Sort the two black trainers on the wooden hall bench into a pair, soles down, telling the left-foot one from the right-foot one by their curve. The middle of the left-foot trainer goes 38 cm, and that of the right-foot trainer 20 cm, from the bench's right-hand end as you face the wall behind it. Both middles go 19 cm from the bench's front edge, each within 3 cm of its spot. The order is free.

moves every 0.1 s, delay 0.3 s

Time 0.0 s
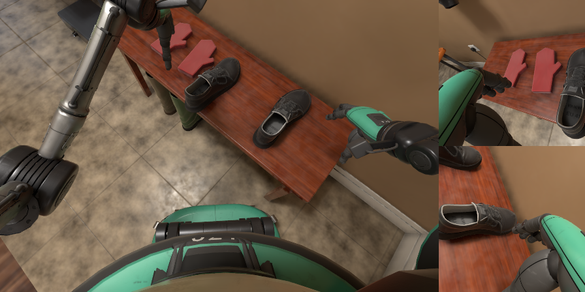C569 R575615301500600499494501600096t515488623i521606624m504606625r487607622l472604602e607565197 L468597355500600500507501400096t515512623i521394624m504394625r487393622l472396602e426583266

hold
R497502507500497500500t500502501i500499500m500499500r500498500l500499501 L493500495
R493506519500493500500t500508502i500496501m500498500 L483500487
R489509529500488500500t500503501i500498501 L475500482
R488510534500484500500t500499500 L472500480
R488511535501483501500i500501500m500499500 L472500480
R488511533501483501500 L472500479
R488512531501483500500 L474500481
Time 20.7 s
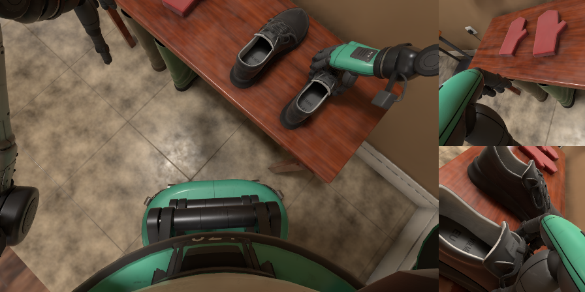C580 R572622317500600500427500568070t515499625i522582626m504584626r487586621l472604603e614566222 L448586323499600500506500400096t515512623i521394624m504394625r487393622l472396602e413585237

R493455492i500505499m500505500r500506500
R488457486
R484464481
R482472480
R484481482
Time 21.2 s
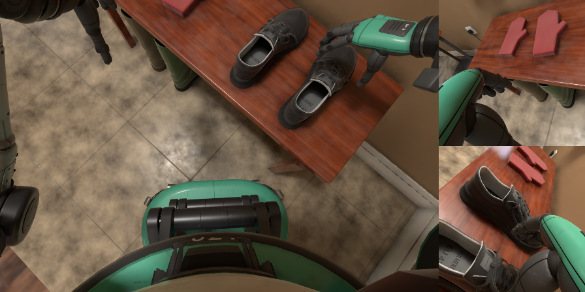C580 R571601315500600501427499568096t515488623i521604625m504606625r487605621l472603603e619560222 L448586323500600500506500400096t515512623i521394624m504394625r487393622l472396602e413585237

R488487486
R493494492
hold
hold
hold
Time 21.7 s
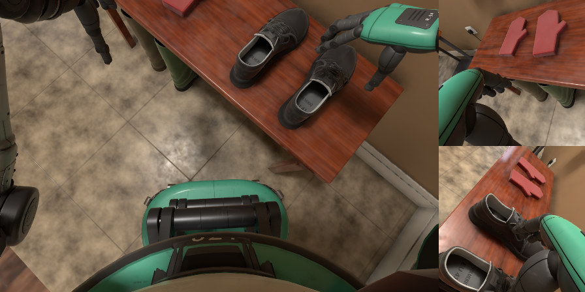C580 R563587306499600500427499568096t515488623i521606624m504607625r487607622l472603603e619559218 L448586323500600500506500400096t515512623i521394624m504394625r487393622l472396602e413585237

hold
hold
hold
hold
hold
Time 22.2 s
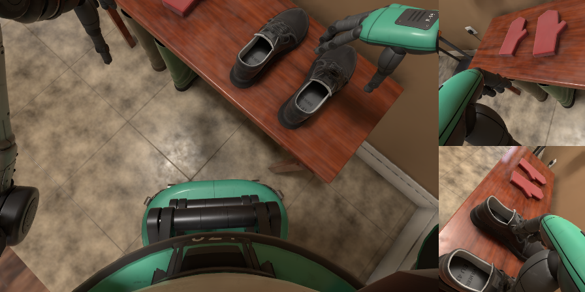C580 R562587305499600500427499568096t515488623i521606624m504607625r487607622l472603603e619559218 L448586323499600500506500400096t515512623i521394624m504394625r487393622l472396602e413585237

hold
hold
hold
hold
hold
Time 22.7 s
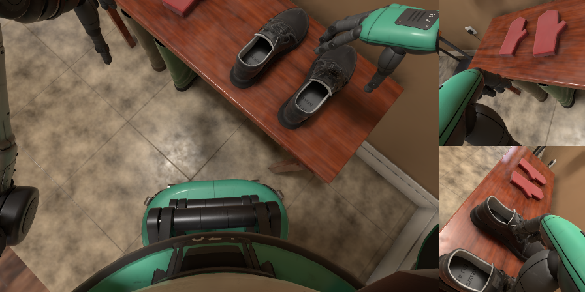C580 R562587305499600500427499568096t515488623i521606624m504607625r487607622l472603603e619559218 L448586323499600500506500400096t515512623i521394624m504394625r487393622l472396602e413585237

done
